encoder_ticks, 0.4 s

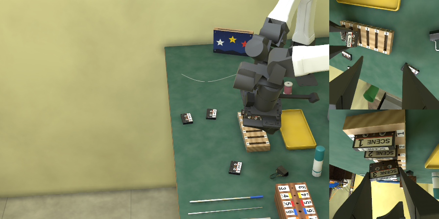R joints 50 1 126 11 75 -34, 297 14 62, 22 66 -72, -97 8 -22, 49. L joints 15 -8 111 64 69 12, 276 167 136, 10 -41 -91, 12 91 -39, 68. Camera 590 1396 1079, -1 -81 -58, -100 4 -4
2617,2060,3484,2170,2901,1659,49,2224,1955,3314,2778,2829,2183,68

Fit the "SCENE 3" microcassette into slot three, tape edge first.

2617,2067,3486,2167,2901,1659,45,2224,1955,3314,2778,2829,2183,68
